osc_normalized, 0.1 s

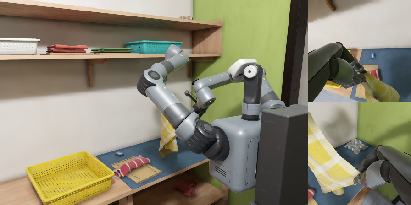R 432 18 328, 46 29 -84, 58 -82 3, 0, tips 16 41 125, 24 53 126, 6 51 125, -13 48 121. L 596 100 486, 3 -19 -98, -68 -73 12, 0, tips 16 -39 124, 24 -51 125, 6 -50 126, -13 -47 121. Base. Camera -531 694 663, 88 -43 -20, -44 -90 -2

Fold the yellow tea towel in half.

[0.017, -0.064, 0.020, -0.036, 0.029, 0.058, 1.00, 0.000, 0.000, 0.000, 0.000, 0.000, 0.000, 0.000, 0.000, 0.000, 0.000, 0.000, 0.000, -0.012, 0.007, -0.006, -0.027, -0.008, 0.035, 1.00, 0.000, 0.000, 0.000, 0.000, 0.000, 0.000, 0.000, 0.000, 0.000, 0.000, 0.000, 0.000, 0.000, 0.000, 0.000]
